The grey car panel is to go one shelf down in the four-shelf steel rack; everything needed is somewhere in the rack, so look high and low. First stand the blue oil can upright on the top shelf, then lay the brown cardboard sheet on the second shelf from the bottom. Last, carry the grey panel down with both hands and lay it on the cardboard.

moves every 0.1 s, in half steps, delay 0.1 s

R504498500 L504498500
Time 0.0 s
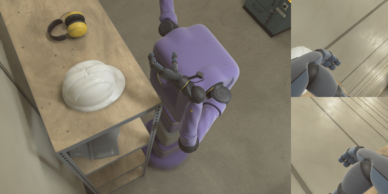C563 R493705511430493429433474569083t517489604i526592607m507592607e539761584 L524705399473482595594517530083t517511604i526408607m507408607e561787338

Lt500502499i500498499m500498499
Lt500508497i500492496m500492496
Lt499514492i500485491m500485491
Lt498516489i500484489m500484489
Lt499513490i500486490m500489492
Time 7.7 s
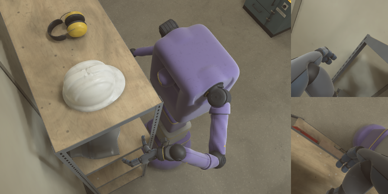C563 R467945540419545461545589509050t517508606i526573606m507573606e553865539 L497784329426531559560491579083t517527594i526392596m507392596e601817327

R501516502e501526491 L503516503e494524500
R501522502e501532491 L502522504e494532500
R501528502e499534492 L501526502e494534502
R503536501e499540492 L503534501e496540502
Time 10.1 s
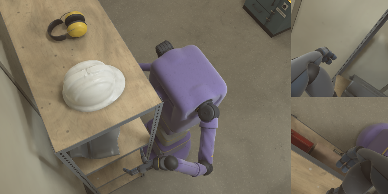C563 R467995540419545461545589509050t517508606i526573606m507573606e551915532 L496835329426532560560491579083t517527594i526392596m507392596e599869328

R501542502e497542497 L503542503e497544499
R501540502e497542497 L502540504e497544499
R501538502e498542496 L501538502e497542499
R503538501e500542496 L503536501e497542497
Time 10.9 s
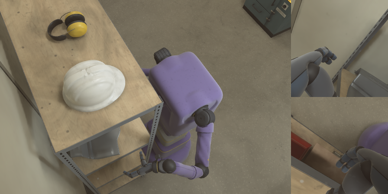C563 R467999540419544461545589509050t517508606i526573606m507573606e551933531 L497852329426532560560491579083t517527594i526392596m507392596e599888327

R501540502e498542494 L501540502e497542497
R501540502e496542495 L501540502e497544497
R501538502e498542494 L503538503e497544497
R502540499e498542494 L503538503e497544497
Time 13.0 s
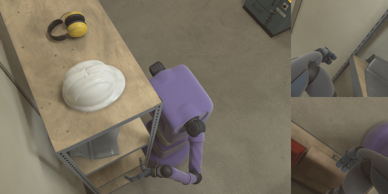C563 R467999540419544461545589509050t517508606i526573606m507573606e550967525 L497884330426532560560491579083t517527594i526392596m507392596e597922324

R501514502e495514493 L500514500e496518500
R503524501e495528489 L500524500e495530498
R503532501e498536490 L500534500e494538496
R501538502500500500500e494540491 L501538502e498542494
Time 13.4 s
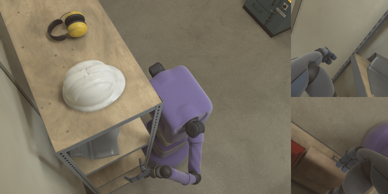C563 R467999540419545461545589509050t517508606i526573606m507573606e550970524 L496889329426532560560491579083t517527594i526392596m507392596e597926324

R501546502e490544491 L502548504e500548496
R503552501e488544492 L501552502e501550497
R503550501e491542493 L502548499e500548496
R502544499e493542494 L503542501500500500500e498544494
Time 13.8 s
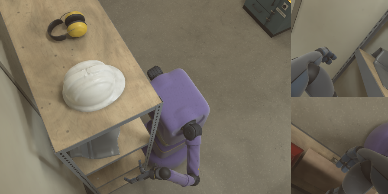C563 R467999541419545461545589509050t517508606i526573606m507573606e548979523 L496900329426532560560491579083t517527594i526392596m507392596e597936323

R500540500e496540495 L501540502e495544493
R501540502e496540495 L501540502e495544493
R501542502e493542494 L501542502e498544494
R502540499499500498500e495542493 L503540501e497542493
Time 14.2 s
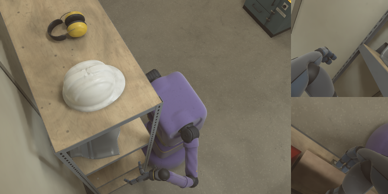C563 R467999541419545461545589509050t517508606i526573606m507573606e547988522 L496909329426532559560491579083t517527594i526392596m507392596e597945322

R503540501e495542493 L503538501e497542493
R501542502e493542494 L501542502e497544493
R501540502e496540495 L500540500e495544493
R501540502e496540495 L503540501500500500500e497544493
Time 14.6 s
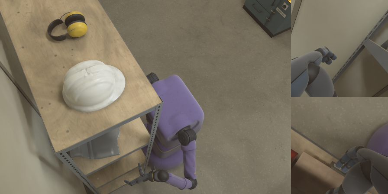C563 R467999541420545461546589509050t517508606i526573606m507573606e546997520 L496919329426532560560490579083t517527594i526392596m507392596e597955320

R501542502e495542493 L503540501e497544493
R500542500e493542494 L503542501e497544493
R500542500e495540493 L501542502e497544493
R500542500e495540493 L503540501e497544493
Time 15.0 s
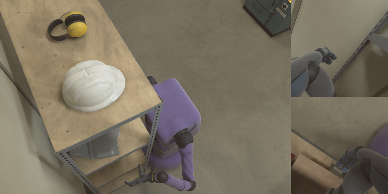C563 R467999541420545461546588509050t517508606i526573606m507573606e545999519 L496928329426532559560490579083t517527594i526392596m507392596e596964319

R500540500e495540493 L503536501e497542493
R501540502e495540493 L503540501e497544493
R501542502e493540494 L503542501e498546494
R500540500e493540494 L503538503e497544493
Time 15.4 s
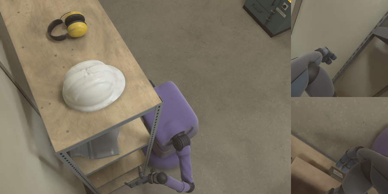C563 R467999541420545461546588509050t517508606i526573606m507573606e544999518 L496937329426532560560490579083t517527594i526392596m507392596e596974317

R500540500e495540493 L503538503e497544493
R500540500e495540493 L503536503e497544493
R500536500501500502500e495538493 L503532503e494540491
R500526500e500534494 L503524503e496532491
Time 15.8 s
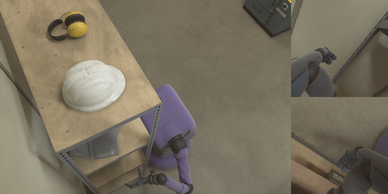C563 R467999541420545461546589509050t517508606i526573606m507573606e543999517 L496946329426532560560490579083t517527594i526392596m507392596e596983316

R500518500e498524496 L505514502501500502500e497522493
R500508500e497512499 L505504502e501510497
R500502500
hold
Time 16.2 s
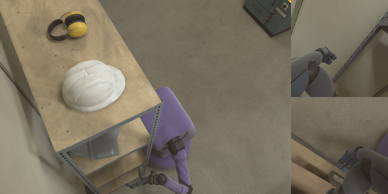C563 R467999540419545461545589509050t517508606i526573606m507573606e543999516 L497948329426531560560491579083t517527594i526392596m507392596e596988315

hold
hold
L499502503
L486516512497500503500
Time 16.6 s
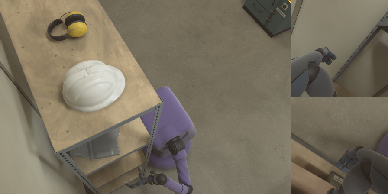C563 R467999540419545461545589509050t517508606i526573606m507573606e543999516 L497949329426531560560491579083t517527594i526392596m507392596e596988315

L470534523497502508500
L457550533498504512500
L447560539499504513500
L442566543497504514500
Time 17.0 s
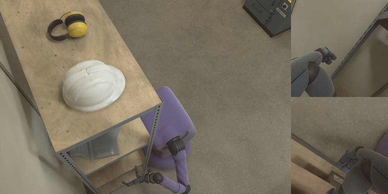C563 R467999540419545461545589509050t517508606i526573606m507573606e543999516 L489957334425528561562496578083t517527594i526392596m507392596e593994317

L441568546495504515500
L440568544495504515500
L438570545497506514500
L439570546497506514500
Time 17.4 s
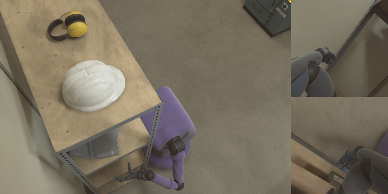C563 R467999540419545461545589509050t517508606i526573606m507573606e543999516 L476972343425521562565505576083t517527594i526392596m507392596e585999326

L442570548497508514500
L444570549496512510500
L448568552494516507500
L457560554492522501500
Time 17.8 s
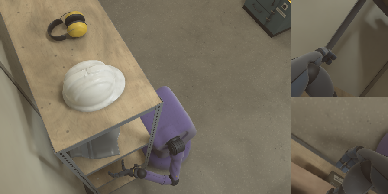C563 R467999540419545461545589509050t517508606i526573606m507573606e543999516 L463988354428516568570512571083t517527594i526392596m507392596e578999336

L470552553491528493500
L485536543488530487500
L497522536490530485500
L504516531491530482500
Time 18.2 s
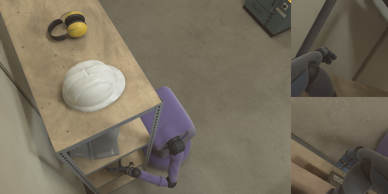C563 R467999540419545461545589509050t517508606i526573606m507573606e543999516 L458998364444525579583513554083t517527594i526392596m507392596e572999331

L506516530491530482500
L506514530489528483500
L505512528490526485500
L505508524493522488500
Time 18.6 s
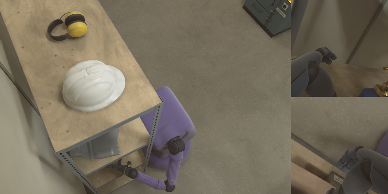C563 R467999540419545461545589509050t517508606i526573606m507573606e543999516 L459999371466536587594505535083t517527594i526392596m507392596e567999322

L506504519494518491500
L503502512
L502500506499502498500
L503498501
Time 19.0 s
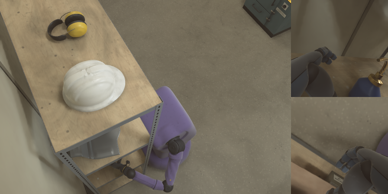C563 R467999540419545461545589509050t517508606i526573606m507573606e543999516 L460999374477541588597501525083t517527594i526392596m507392596e563999321

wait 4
L502496499
hold
hold
hold
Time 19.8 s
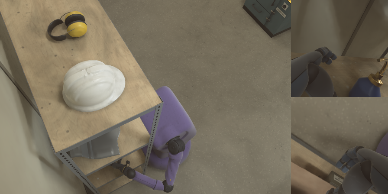C563 R467999540419545461545589509050t517508606i526573606m507573606e543999516 L460999374477541588597500525083t517527594i526392596m507392596e563999321

L495506526500502500500
L488516550500504500500
L483522563500504500500e464520523
L483522565
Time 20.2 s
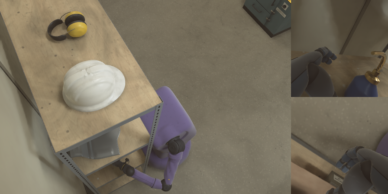C563 R467999540419545461545589509050t517508606i526573606m507573606e543999516 L458999380479540589597500523083t517527594i526392596m507392596e560999323

L484522567500502500500
L487524568500502500500
L488526565
L489526563
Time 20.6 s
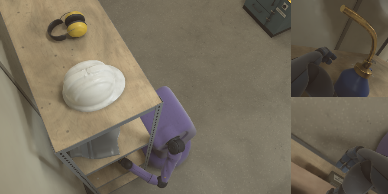C563 R467999540419545461545589509050t517508606i526573606m507573606e543999516 L455999395480540589598500522083t517527594i526392596m507392596e554999330

L490522554
L493514542
L496506523
hold
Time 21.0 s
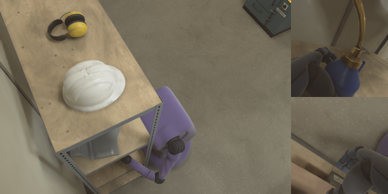C563 R467999540419545461545589509050t517508606i526573606m507573606e543999516 L453999405480540589598500522083t517527594i526392596m507392596e549999338

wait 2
Lt500495504i500505504m500505504
hold
Li500505504m500505504
Li500505503m500505503
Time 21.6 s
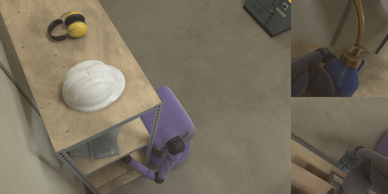C563 R467999540419545461545589509050t517508606i526573606m507573606e543999516 L452999405480541589598500522083t517524597i526395598m507395598e549999339

Li500505503m500505503
Lt500501499i500505503m500505503
Lt500504497i500505503m500505503
Li500504503m500504503
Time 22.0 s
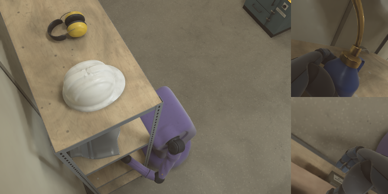C563 R467999540419545461545589509050t517508606i526573606m507573606e543999516 L452999405480541589598500522083t517522598i526401602m507401602e549999339

Li500504503m500504503
Li500505503m500505503
Li500506502m500506502
Li500506501m500506501
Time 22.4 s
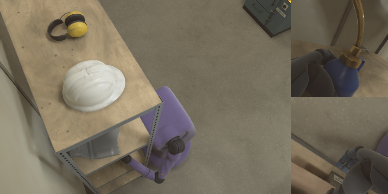C563 R467999540419545461545589509050t517508606i526573606m507573606e543999516 L452999405480541589598500522083t517526595i526406606m507406606e549999339

Li500505500m500505500
Li500499500m500505500
Li500499500m500505500
Li500498500m500505500
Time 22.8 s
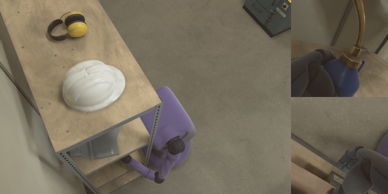C563 R467999540419545461545589509050t517508606i526573606m507573606e543999516 L452999405480541589598500522083t517526595i526412607m507412607e549999339

hold
Lt500499500i500501500m500501500
Lt500492504i500507501m500504501
Lt500481509i500517501m500509501
Lt501470511i500527499m500514501
Lt502470508i500526497m500512500
Lt502473505i500526496m500513499
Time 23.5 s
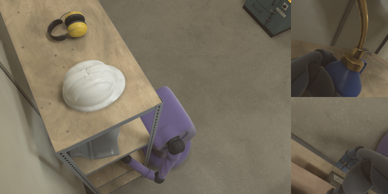C563 R467999540419545461545589509050t517508606i526573606m507573606e543999516 L452999405480541589598500522077t517513602i526420608m507420608e549999339

Lt501473503i500527495m500514499
L506486493t500463502i500535490m500523496
L512464482i500535490
L521438466
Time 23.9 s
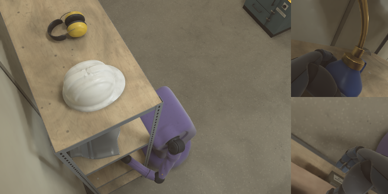C563 R467999540419545461545589509050t517508606i526573606m507573606e543999516 L453999405480541589598500522070t518506605i526421607m507421607e549999338

L531424453
L539424441500496500500
L544428433500494500500e542458444
L549432428500494500500e550452443
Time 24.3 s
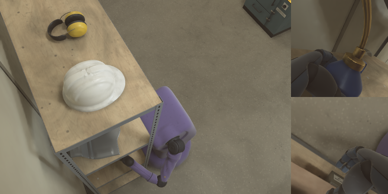C563 R467999540419545461545589509050t517508606i526573606m507573606e543999516 L458999395479541589597500523070t517507605i526422607m507422607e554999330

L550436426500494500500t500464502e557452449
L552438425500494500500e563450453
L552438425500492500500e566446456
L552436427501492502500
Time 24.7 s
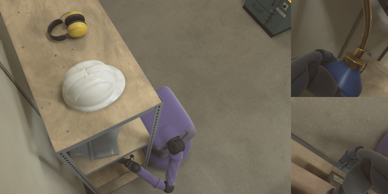C563 R467999540419545461545589509050t517508606i526573606m507573606e543999516 L469990379474541588596500528070t517508605i526422607m507422607e566999319

L551434429500494500500
L552430431500494500500
L551426434500494500500t500465502i500533491
L549424441500496500500
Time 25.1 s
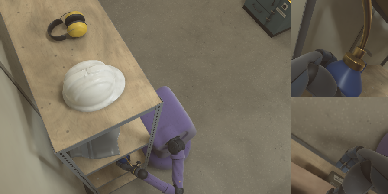C563 R467999540419545461545589509050t517508606i526573606m507573606e543999516 L479976364469541586594500534070t517508605i526422607m507422607e581986311

L547420446500496500500
L549414450500496500500
L548412454500496500500
L547410457500496500500
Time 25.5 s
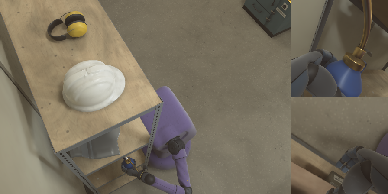C563 R467999540419545461545589509050t517508606i526573606m507573606e543999516 L490959352466541585593500537070t517508605i526422607m507422607e593973309

L547408461
L546406464500498500500t500466502
L547406466500498500500
L547406466500498500500
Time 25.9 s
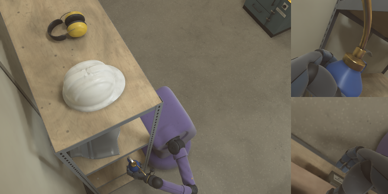C563 R467999540419545461545589509050t517508606i526573606m507573606e543999516 L499940343465541584592500539070t517508605i526422607m507422607e600964310

L545406467500498500500
L543410467500498500500t499467502i500534491
L541412468500498500500
L535422475500498500500
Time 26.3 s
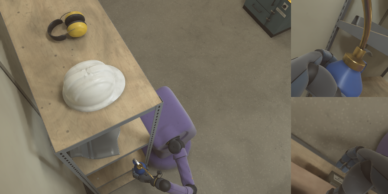C563 R467999540419545461545589509050t517508606i526573606m507573606e543999516 L509921335463541583591500540070t517508605i526422607m507422607e596961308

L527438482500498500500
L519458488
L511478495
Lt500468503m500521497
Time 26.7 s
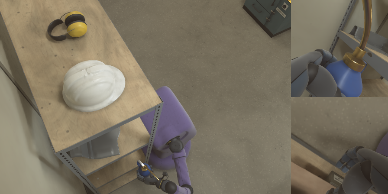C563 R467999540419545461545589509050t517508606i526573606m507573606e543999516 L515908330462541583591500542070t517508605i526422607m507422607e589957307

hold
hold
hold
Lt500467503i500532492m500520497
L502496504
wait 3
R500496500 L501494502
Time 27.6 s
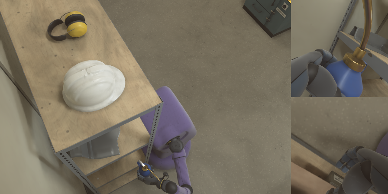C563 R467999540419545461545589509050t517508606i526573606m507573606e543999516 L515908330462541583591500542071t517509604i526423607m507423607e589957307

R500492500498500501500 L503488503
R500486500e498490501 L504482505e496488502
R501480502e499482503 L504476505e497480503
R501472502e501476502 L506468504e498474505
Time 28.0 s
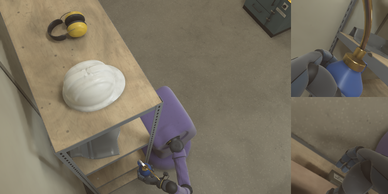C563 R466999540419544461545589508050t517508606i526573606m507573606e543999516 L515905331462541583591500541071t517509604i526423607m507423607e588956307

R500468500e503472503 L503464503e493470505
R498460501e503466503 L502456504e491464506
R501454502e505464502 L502452504e490460506
R500450500e507462501 L503446503498500501500e488456507
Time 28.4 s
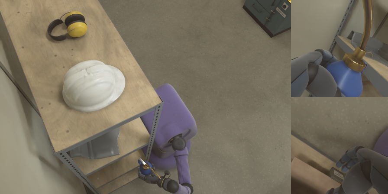C563 R466999540419544461545589508050t517508606i526573606m507573606e544999517 L516897331462541583591500542071t517509604i526423607m507423607e587949308

R500450500e507462501 L503446503e490454508
R500452500499500503500e505462502 L502448504e493456509
R501454502e505462502 L502452504e495458509
R500456500e503462503 L501454502e497458508
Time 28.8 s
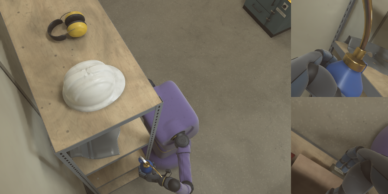C563 R466999540419543461544589508050t517508606i526573606m507573606e546999517 L516887331462541583591501541071t517509604i526423607m507423607e586939310

R500458500e502462504 L501456502e499458509
R501458502e502462504 L501456502e501458508
R501456502e503462503 L502454504e499458509
R501458502e501462502 L502454504e499458509
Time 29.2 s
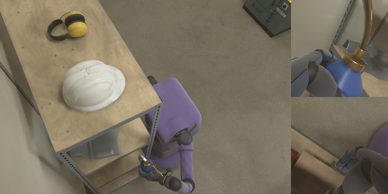C563 R466999540419543461544590508050t517508606i526573606m507573606e547999518 L516878331462541583591501541071t517509604i526423607m507423607e586930312

R500456500e501460502 L502452504e499456509
R501456502e501460502 L501452502e497456510
R501456502e501460502 L501454502e499456509
R501456502e503460501 L501454502e499456509
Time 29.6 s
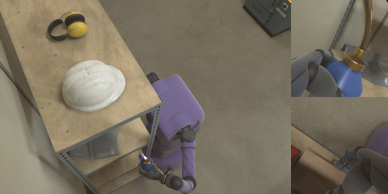C563 R466999540419543461544590508050t517508606i526573606m507573606e547996518 L516868331462541583591501541071t517509604i526423607m507423607e586920313

R501456502e503460501 L503454503e499456509
R501458502e501460502 L502456504e499458509
R501456502e503460501 L501452502e497456508
R500456500e503462501 L501452502e497456508
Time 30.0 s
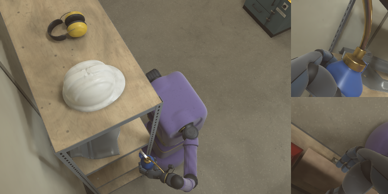C563 R466999540419543461544590508050t517508606i526573606m507573606e548988519 L516859331462541583591501541071t517509604i526423607m507423607e587911315

R503458501e503462501 L502456504e497458508
R503458501e500460500 L502458504e499458507
R501458502e498460501 L503456503e501458508
R500456500e500460500 L503452501e499454507
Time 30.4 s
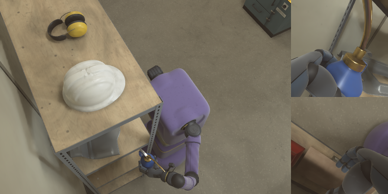C563 R466999540419543461544590508050t517508606i526573606m507573606e549979519 L516851331462541583591501541071t517509604i526423607m507423607e586901317

R501458502e501460502 L501454502e497456508
R501460502e499460503 L500456504e499458507
R501456502e500460500 L502456504e499456507
R501458502e500460500 L501456502e499458507
